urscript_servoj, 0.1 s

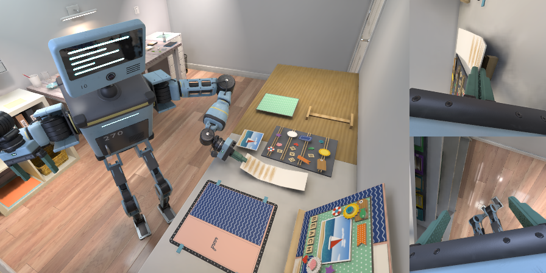R joints 138 88 -63 139 -61 104 -92, 302 -338 246, 22 13 -97, -48 -85 -22, 110. L joints 120 69 -120 127 2 -82 22, 539 418 46, 81 45 -38, -33 -19 -92, 2. Torso joints 360. Base. Camera 1102 -103 819, -67 38 -63, 54 84 -7
servoj([2.4026, 1.5438, -1.1062, 2.4347, -1.0615, 1.8088, -1.6087]) # right
rq_move(0) # right
servoj([2.0992, 1.2118, -2.0877, 2.2143, 0.0393, -1.4276, 0.3881]) # left
rq_move(251) # left
set_torso([0.360])
set_base([0.000, 0.000, 0.0000])

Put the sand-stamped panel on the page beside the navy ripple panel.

servoj([2.1036, 1.2159, -2.0818, 2.2167, 0.0231, -1.4358, 0.3808]) # left
rq_move(255) # left
set_base([0.000, 0.000, 0.0001])
